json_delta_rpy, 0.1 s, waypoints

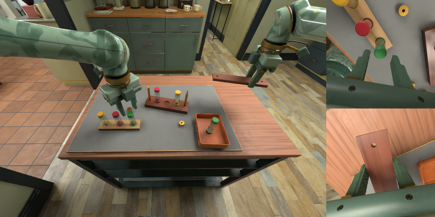R 654 -322 939, 0 0 -100, -99 15 0, 45. L 490 157 903, 0 0 -100, 75 -66 0, 40. Camera 207 6 1233, 67 5 -74, 8 -100 0

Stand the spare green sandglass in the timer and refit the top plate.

{"right": {"position": {"x": -0.6, "y": -0.2, "z": 0.3}, "rotation": {"roll": 0.1, "pitch": -0.1, "yaw": 0.4}, "grip": 0.37}, "left": {"position": {"x": -0.5, "y": -0.1, "z": -33.6}, "rotation": {"roll": 0.3, "pitch": 0.0, "yaw": -0.5}}}
